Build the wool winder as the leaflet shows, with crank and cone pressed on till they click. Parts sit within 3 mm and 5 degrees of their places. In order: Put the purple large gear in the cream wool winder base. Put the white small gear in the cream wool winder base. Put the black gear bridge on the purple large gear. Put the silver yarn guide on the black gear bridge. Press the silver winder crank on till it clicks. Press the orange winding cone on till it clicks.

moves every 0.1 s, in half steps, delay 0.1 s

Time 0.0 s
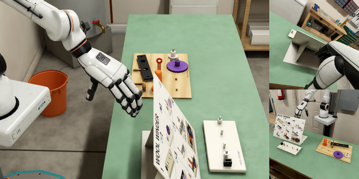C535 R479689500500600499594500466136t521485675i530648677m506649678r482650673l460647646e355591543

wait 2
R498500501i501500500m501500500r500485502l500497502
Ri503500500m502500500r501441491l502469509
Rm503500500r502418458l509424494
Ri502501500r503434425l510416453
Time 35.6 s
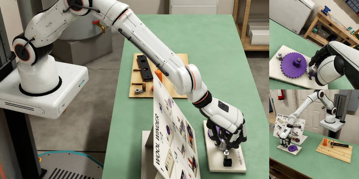C535 R571733499503600499598497478018t521546676i534584678m508586677r485561579l469560572e457619545

R499488498t500497500i500509500m500505500r500499502l500499502
R500468500t500494500i500513499m500507500r501495505l500500504
R499454502500498500500t500496500i500506500m500504500r500498508l501497507
R496452507t501492500i500505500m501507500r500499505l501498504
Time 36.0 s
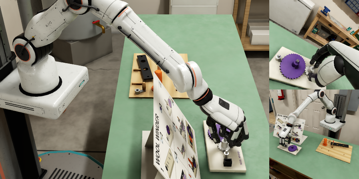C535 R572729499503600499598497478031t521541676i534595678m508592677r486557583l469559576e456618545

R494456516500506500500t501488500i500508500m501511500r500500503l501497505
R490464530500516500500t500488500i500509500m500511500r500500503l501498504
R487472539501522502500t500493500r500500503l501499504
R487476546501524502500r500500503
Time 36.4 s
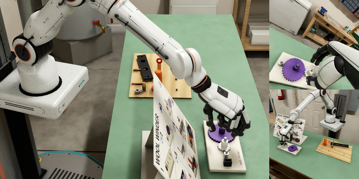C535 R570721504503600499596497471053t521529676i534604678m509604677r486557589l470555582e452613549

R485480546499524502500r500500503l500500502
R485484546499524502500r500500503
R485486546500526500500
R485488548501526502500
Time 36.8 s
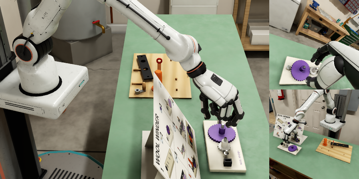C535 R567717513503600499588497453056t521528676i534605678m509605677r486557593l469555585e448607557

R483488555499528502500
R481488562499534502500
R479486569499538502500
R477488570499538502500
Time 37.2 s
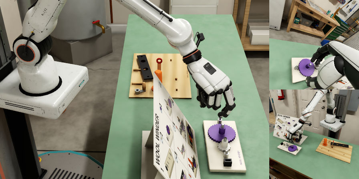C535 R564715526503600499575497434056t521528676i534605678m509605677r486557593l469555585e445604564

R479488569499538502500
R477490568501538504500
R475488568501538504500
R473488569501538504500
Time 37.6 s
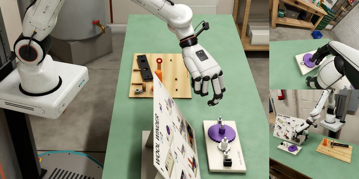C535 R559712540502600498552497415056t521528676i534605678m509605677r486557593l469555585e444602572

R472490567501536504500
R472490567501536504500
R470490566501538504500
R467490564501538504500
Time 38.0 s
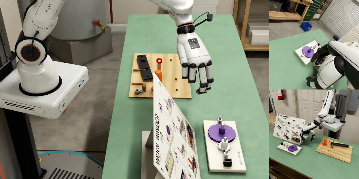C535 R554709555502600498526497403056t521528676i534605678m509605677r486557593l469555585e445603579

R467490564501538504500
R465488565501538504500
R463488563503538503500
R462488562503536503500
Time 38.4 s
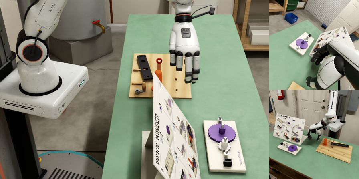C535 R547707569501600498497498400056t521527676i534605678m509605677r486557593l469555585e447605585

R460488560503538503500
R460490560501538504500
R458490561501538504500
R455490559502538501500
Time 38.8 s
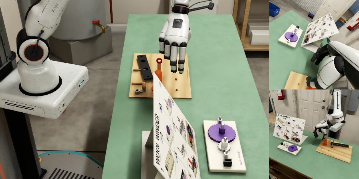C535 R539705582501600498469498405056t521527676i534605678m509605677r486557593l469555585e449607590

R455490558502538501500
R454488556503538503500
R453490558503538503500
R452492556502538501500
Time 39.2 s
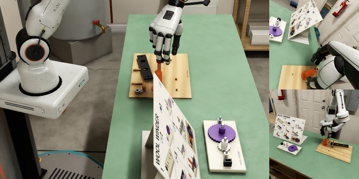C535 R529702595501600498443499418056t521528676i534605678m509605677r486557593l469555585e450608593

R452496556502538501500
R452502556502538501500
R452510554503538503500
R452518554503538503500
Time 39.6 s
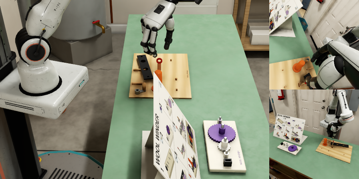C535 R520702607501600498422500437056t521527676i534605678m509605677r486557593l469555585e450608596

R456528549502538501500
R459538546502538501500
R466548539504540501500
R472558531504538501500
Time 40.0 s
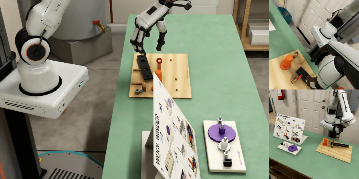C535 R511709618501600498407500462056t521527676i534605678m509605677r486557593l469555585e450609598

R477564521504532501500
R484566515504522501500
R490562509504514499500
R493552504
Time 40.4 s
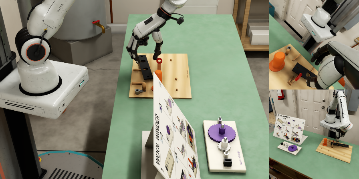C535 R507723622500600498402500483056t521528676i534605678m509605677r486557593l469555585e453612599

R496532501
R498512499
hold
hold
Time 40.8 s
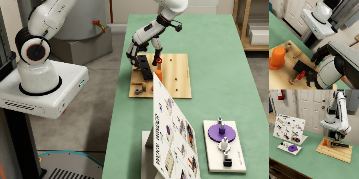C535 R507730623500600499401500484056t521528676i534605678m509605677r486557593l469555585e456614599

hold
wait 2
R497500497
hold
hold
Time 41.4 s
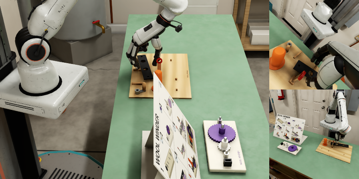C535 R507730623500600500401500484056t521528676i534605678m509605677r486557593l469555585e455614599

hold
R499500498
R499506498
R499510498
R499510498
R499508498t500502500i500498500m500499500
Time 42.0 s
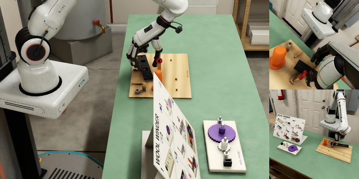C535 R507731622500600500401500484056t521528676i534605678m509605677r486557593l469555585e456615599

R499508498i500499500m501500500
R499508498t500509499i500496500m500497500r500500498l501501498
R499510498t500503500m500497500r500500501l501500500
R498510499502500499500t500505500r499500500l501500500
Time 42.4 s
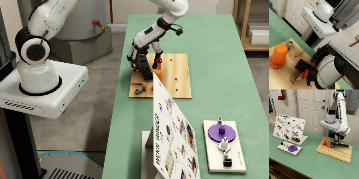C535 R507733622500600499401500484051t521531676i534603678m509604677r486557593l470555584e457616600

R498510499t500499500r500500501l500500501
R499508498t500504500i500497500m500498500
R499508498t500498500i500501500m500499500
R498508499i500501500
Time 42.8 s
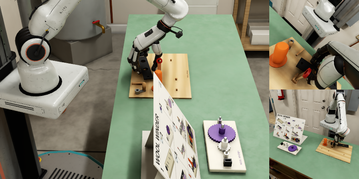C535 R508736622500600500401500484045t522535676i534600678m509601677r486557594l470555585e458617600

R498508499
R498506499
R498506499
R498506499
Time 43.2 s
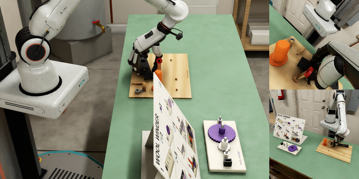C535 R508738622501600500401501484047t521533676i534601678m509600677r486557594l470555585e459618600

R498498499
hold
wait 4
R499496498
Rt500502500i500498500m500498500
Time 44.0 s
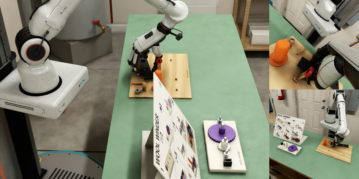C535 R508738622500600500401500484047t521532676i534600678m509600677r486557594l470555585e459618600

R498496501t500504500i500496500m500496500
Ri500496500
Rt500503500i500496500m500496500
Rt500498500i500495500m500500501
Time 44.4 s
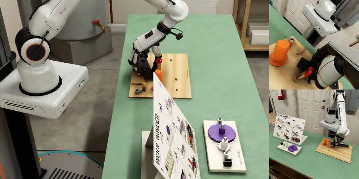C535 R508738622501600500401501484040t521535676i534597678m509597677r486557594l470555585e459618600

Rt500503500i500499500m500499500
Rt501513497i499496498m500495498r500501497l500501497
Rt502522495i499493498m500491497r500500496l501500496
Rt502521495i499490498m500491497r500500496l501501496
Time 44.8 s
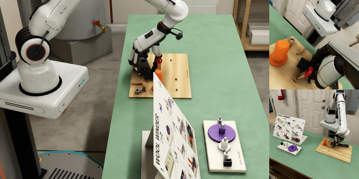C535 R508738622501600500401501484038t522537676i533596678m509596678r486558592l470556583e459617600

Rt501521495i499489498m500490497r500500496l501501496
Rm499489496r500500496
Rr500501496l500501497
Rr500501496l500501497
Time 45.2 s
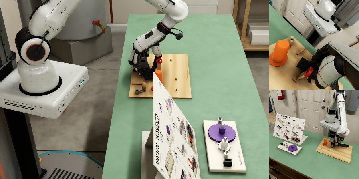C535 R508738622501600500401501484037t521538676i534595678m509596678r486557586l470557578e459618600

hold
Rt502521495m500490497r499501496l500501497
hold
hold
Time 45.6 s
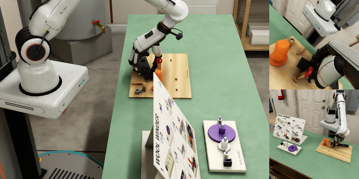C535 R508738622501600500401501484037t521538676i534595678m509596678r486559582l469559574e459618600

R498478499i498489497r500502498l500501498
R498458499
R499436498
R499422498
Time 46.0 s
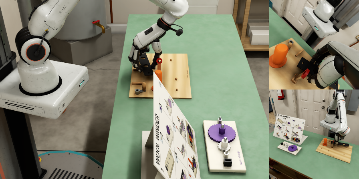C535 R508732622501600500401501484037t521538676i533595678m509596678r486560579l469560572e457616599

R503404495
R505398490
R512406486498490501500
R517422480498478501500
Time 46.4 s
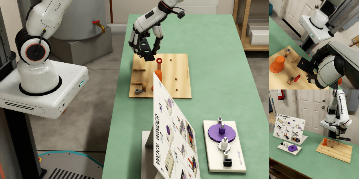C535 R509711621501600501401501483037t521538676i533595678m509596678r486560579l469560572e451610596

R522438477499468502500
R525448472499464502500
R530458468498462501500
R533466463498462499500
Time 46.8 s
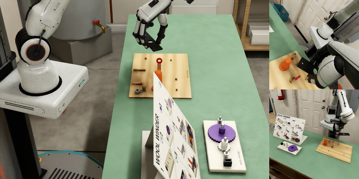C535 R514698615500600502408501460037t521538676i533595678m509596678r486560579l469560572e449608596

R536472460498462499500
R539478457498462499500
R541486454498460501500
R541490454498460501500
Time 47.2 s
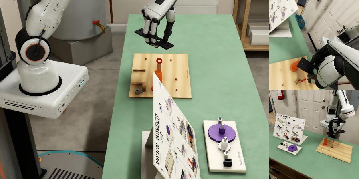C535 R523692607500600502424501435037t521538676i533595678m509596678r486560579l469560572e449608595

R542494452498462499500
R542498452497462497500
R540500452499462498500
R538498453499462498500
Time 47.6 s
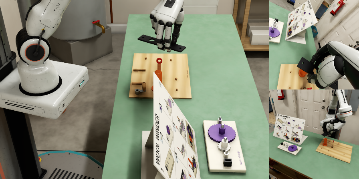C535 R532692597500600501446501416037t521538676i533595678m509596678r486560579l469560572e450608594

R537498451499462498500
R538498451499460498500
R537498449499462496500
R536498447499462496500
